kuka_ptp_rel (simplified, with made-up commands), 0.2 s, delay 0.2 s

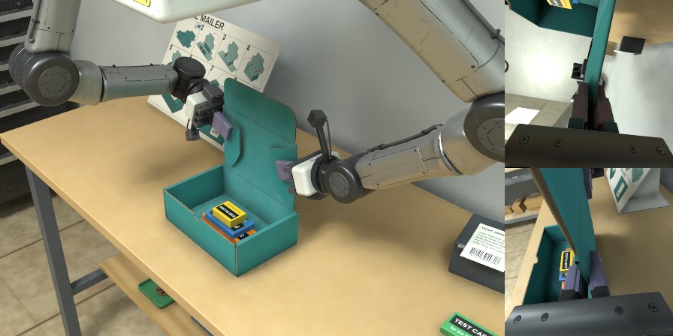R joints 38 42 -114 100 29 18 -2, 212 -57 165, -3 94 -34, 100 3 0, 7. L joints -26 5 2 103 76 -88 77, 210 116 180, -2 -94 -34, 100 -2 0, 7. Torso joints 691. Base. Camera -448 -766 773, 53 66 -53, 77 -63 0

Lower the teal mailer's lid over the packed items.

R: GRIP(22.3)
L: GRIP(5.2)
